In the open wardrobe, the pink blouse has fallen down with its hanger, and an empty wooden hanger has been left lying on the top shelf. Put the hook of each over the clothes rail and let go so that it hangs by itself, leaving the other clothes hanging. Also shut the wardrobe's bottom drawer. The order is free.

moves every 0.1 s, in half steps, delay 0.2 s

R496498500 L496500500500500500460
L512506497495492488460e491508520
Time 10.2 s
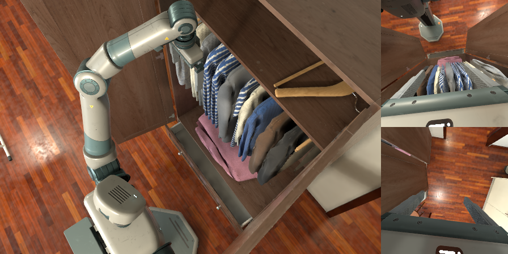C565 R603794221500600500556500417128e529745182 L488729408500600501444499583128e416704390

L540518492488480469460e469520554
L563526487482470453462e446536585
L575530486477466443500e435548603
R494494504 L579526484477464439500e435558607
L581520480475462437500e441566607
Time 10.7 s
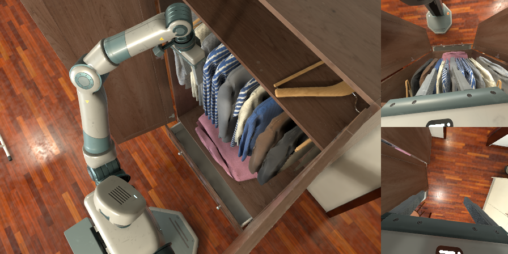C565 R603794221500600500556500417128e529745182 L498733406521598495435517574050e409708401

L583508474475462437500e453572598
L585496470475462437500e466572590
L586482464477462437500e480566577
L586470462477462437500e485548555
L586458458477464435500e494532534
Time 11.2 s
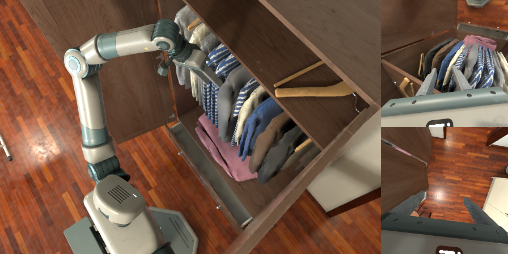C565 R603794221500600500556500417128e529745182 L515736402561579493434556550050e399721420

L586446456475464435500e501514514
L584436450477464437500e516500501
L582428448477464439500
L579426446477466441500e534466464
L577426444479468441500e556470465
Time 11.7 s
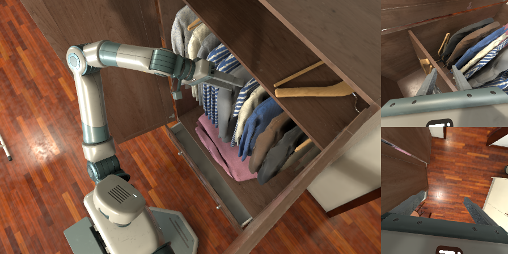C565 R603794221500600500556500417128e529745182 L534725393589545504456587523050e399724422

L575424446479468441500e583480468
L576420448479466439500e602480459
L566426455479468445500
L540446468486480461500
hold
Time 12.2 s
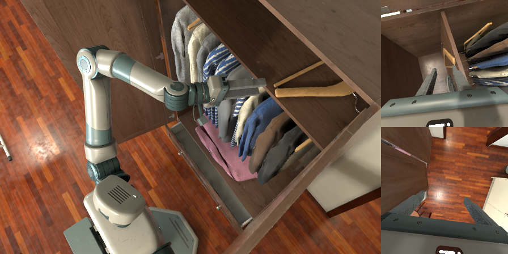C565 R603794221500600500556500417128e529745182 L551711383597508523491599504050e414718414

L498486498498496490500
hold
hold
hold
hold
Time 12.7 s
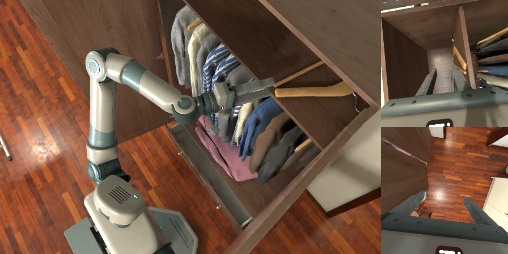C565 R603793221500600500556500417128e529745182 L553707381596500527500600500050e419717412

hold
hold
L492496500
hold
hold
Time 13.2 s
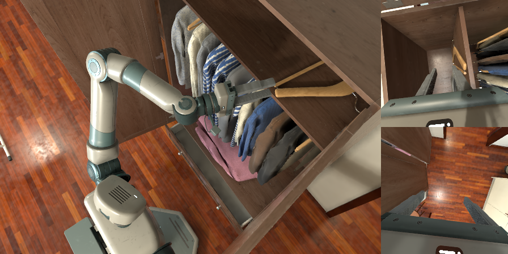C565 R603794221500600500556500417128e529745182 L554707380596500527500600500050e419717412

hold
hold
L495522514500514500500
L493546526500528500500
L492572534500532500500e479576593
L492582534498528500500e486574583
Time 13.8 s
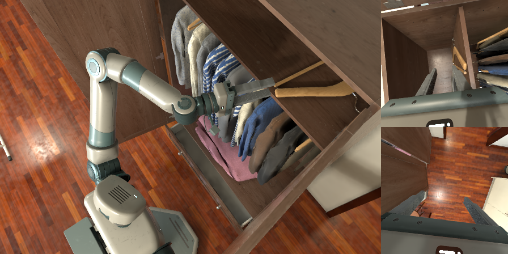C565 R603794221500600500556500417128e529745182 L553708380597500524500600500050e417720416

L495590520500518500500e503562562
L506588508e520552545
R498500494 L532566498e541536522
L558538501e558522503
L578514506e572512490
